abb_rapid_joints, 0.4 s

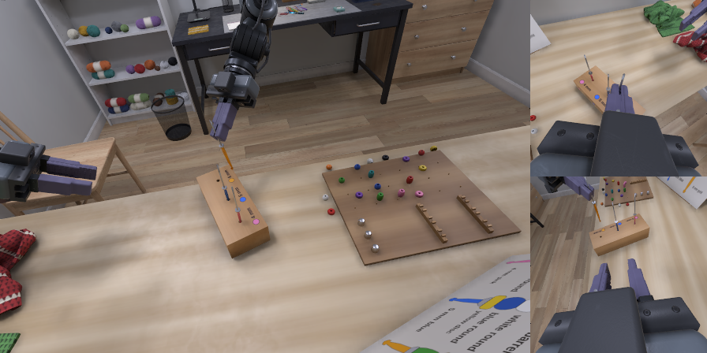R joints 2 68 -65 99 -20 28 10, 210 -225 191, 6 85 -52, 100 -7 0, 30. L joints -56 -8 -4 108 -31 -6 -36, 170 29 189, 64 -55 -53, -68 -73 -7, 2. Torso joints 786. Base. Camera 648 17 512, -70 14 -70, 29 95 -10
T_ROB_R: MoveAbsJ [2.1,68.2,-64.9,99.2,-19.8,27.8,9.7], vmax, fine, tool0;
T_ROB_R: g_MoveTo 30.5;
T_ROB_L: MoveAbsJ [-56.2,-7.7,-4.2,107.5,-31.2,-5.7,-35.5], vmax, fine, tool0;
T_ROB_L: g_MoveTo 1.6;
Set_torso [785.8];
Set_base [0.0,0.0,0.0];

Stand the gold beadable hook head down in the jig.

T_ROB_R: MoveAbsJ [2.1,68.2,-65.0,99.1,-19.8,27.8,9.6], vmax, fine, tool0;
T_ROB_L: MoveAbsJ [-53.3,-8.2,-4.9,95.5,-33.4,8.5,-35.7], vmax, fine, tool0;
T_ROB_L: g_MoveTo 0.0;
